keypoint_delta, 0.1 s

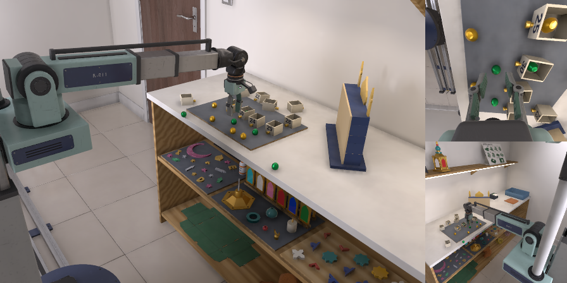R 92 733 1561, 0 100 0, 70 0 71, 38. Base. Camera 801, 0 49 87, 100 -1 0

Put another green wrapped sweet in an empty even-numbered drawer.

R500522500 B500500500
